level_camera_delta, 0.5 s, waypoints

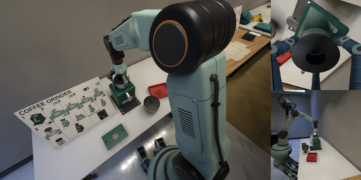R -93 479 433, 0 100 0, -58 0 82, 76, tips 0 -47 146, 39 23 146, -40 23 146. Base. Head -22 53. Camera 1452, 0 80 60, 100 0 0

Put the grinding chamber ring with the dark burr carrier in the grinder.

R500508499500500500485t500523494i473483490m528481491 B500500500
